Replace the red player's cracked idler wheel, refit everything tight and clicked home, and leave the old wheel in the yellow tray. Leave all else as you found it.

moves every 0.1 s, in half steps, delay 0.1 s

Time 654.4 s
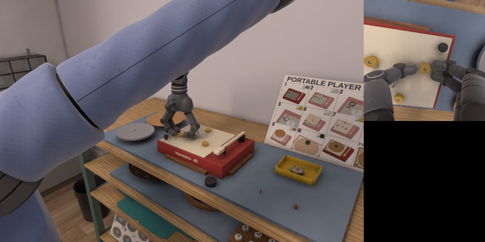C523 R490609476500600500419500559030t500473658i515525660m485525660e534483384

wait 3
Rt500505500i500495500m500495500
hold
R497498501500502500500i500495500m500495500
Rt500503500i500495500m500495500
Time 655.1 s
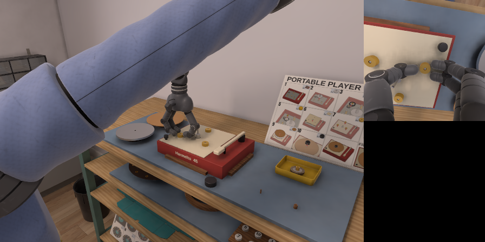C523 R490608476500600500419500559023t500477658i515522660m485522660e534483384

R498498499500502500500i500495500m500495500
R498496499500506500500t500503500i500495500m500495500
R496496499500514500500t500503500i500495500m500495500
R496498499500522500500t500504500i500500499m500499500
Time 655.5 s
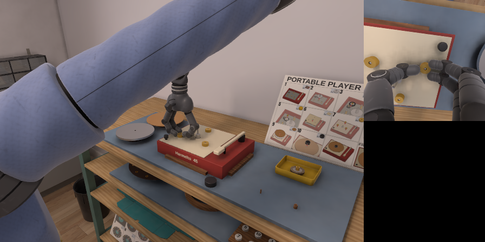C523 R490608476500600500421500561015t500480659i515518660m485517660e534484383

R498498499500532500500t500505497i500495497m500495497e504508501
R498500499500540500500t500511492i500490494m500490494
R496498499498542499500t500516489i500485491m500485491
R496498499498542499500i500485492
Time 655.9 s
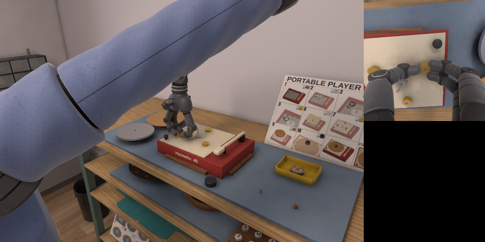C523 R490608476500600500437500577013t500481658i515517660m485516660e535485383

R496498499500542500500i500484492m500484492
R497498501500544500500t500517490e507512497
R497498501500544500500
R497498501500540500500
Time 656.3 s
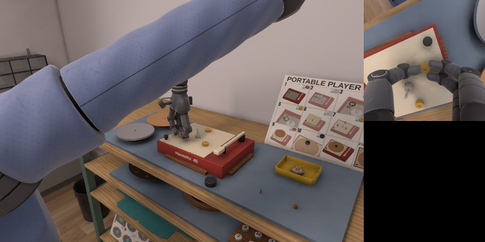C523 R490608476499600500464500593013t500481658i515517660m485516660e536487383

R497498501500524500500
hold
hold
R497498501498514499500
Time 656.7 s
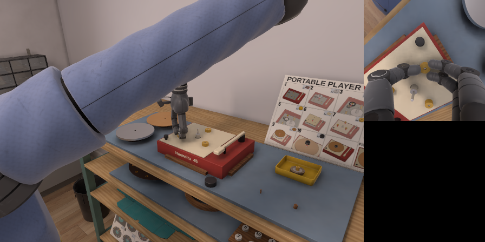C523 R490608476499600500483500598013t500481659i515517661m485516661e537489383

R497498501498530499500
R497498501500536500500e506510499
R498498499500536500500
R498498499500536500500
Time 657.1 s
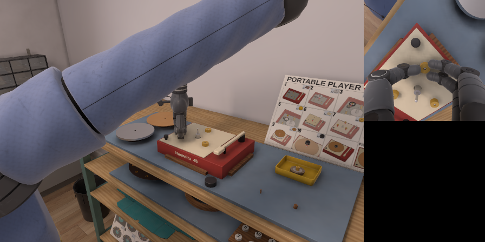C523 R490608476499600500500500600013t500481659i515517661m485516661e538490383

R497498501500536500500
R497498501500536500500e502506501
R497498501498536499500
R497498501498522499500
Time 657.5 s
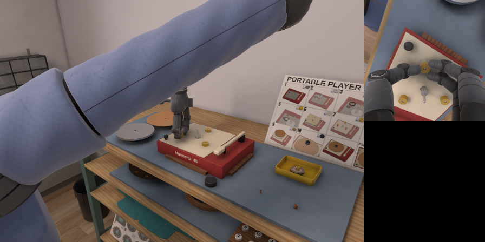C523 R489608476499600500526500597013t500481659i515517661m485516661e538491383

R497500501500508500500
hold
hold
R497498501500500500500
